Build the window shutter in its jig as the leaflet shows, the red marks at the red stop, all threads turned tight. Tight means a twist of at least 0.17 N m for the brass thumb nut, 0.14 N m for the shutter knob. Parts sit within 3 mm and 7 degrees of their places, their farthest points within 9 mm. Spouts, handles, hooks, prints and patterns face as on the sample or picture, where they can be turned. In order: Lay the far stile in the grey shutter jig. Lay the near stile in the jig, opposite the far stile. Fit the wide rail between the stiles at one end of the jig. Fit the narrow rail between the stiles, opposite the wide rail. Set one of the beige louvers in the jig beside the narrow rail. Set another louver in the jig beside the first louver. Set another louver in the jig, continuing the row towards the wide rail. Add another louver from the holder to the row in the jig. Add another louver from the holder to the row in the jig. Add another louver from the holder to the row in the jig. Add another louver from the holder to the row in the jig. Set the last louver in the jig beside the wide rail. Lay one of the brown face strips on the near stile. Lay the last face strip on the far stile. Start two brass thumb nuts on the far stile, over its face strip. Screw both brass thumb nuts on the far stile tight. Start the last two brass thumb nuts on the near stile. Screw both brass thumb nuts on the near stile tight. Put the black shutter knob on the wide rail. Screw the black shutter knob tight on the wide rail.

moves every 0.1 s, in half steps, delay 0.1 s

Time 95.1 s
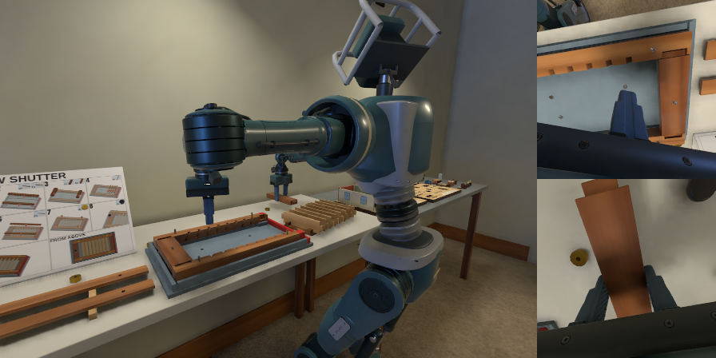C511 R517585552499600500577501563044e592523547 L459567415501600500403501474000e482506343

R489462401 L459540414500462500500
R488482393501502502500 L465542425498466501500e536504474
R489492388501502502500 L472546444498474501500
R488498386 L483544465500484500500
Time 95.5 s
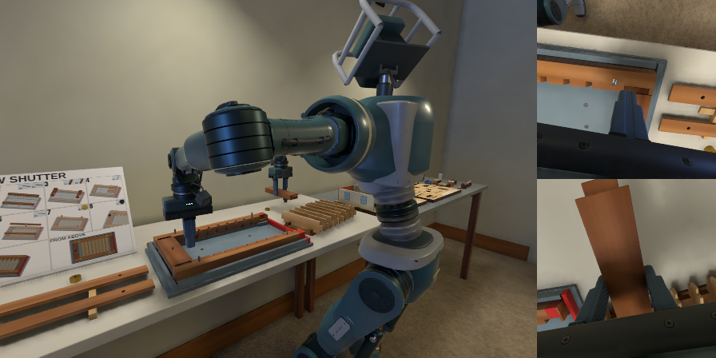C511 R515575532498600501578500562044e590520547 L451576397501600500414501449000e491506336

R486498387500502500500 L493538483500492500500
R487498389 L496530495
R487496389501502502500 L500526500
R487496389501502502500 L500524500
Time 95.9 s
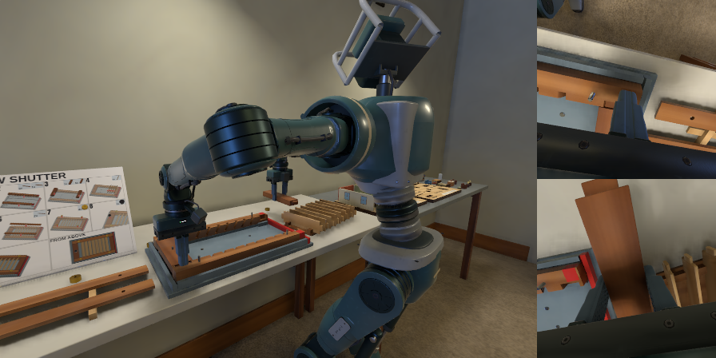C511 R513575505498600502579501561044e579523540 L449585392501600500418501443000e491506336

R489496388502502499500 L500520500
R490500392502502499500 L500520500
R488502399501502502500 L500528500500500500500
R488516418 L500532500
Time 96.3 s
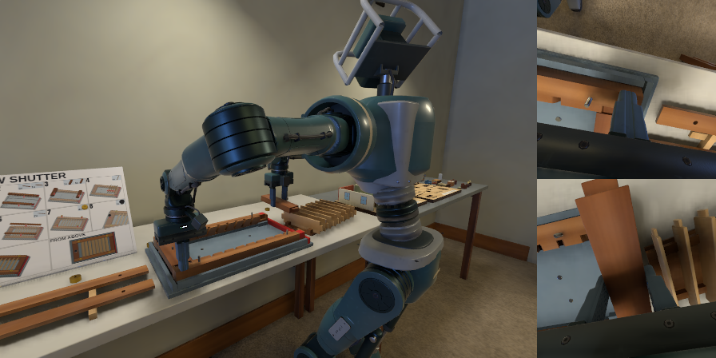C511 R512574485497600503580500560044e569524532 L449587392501600500418500443000e491506336

R489536449
R490544476
R493536492
R494524500
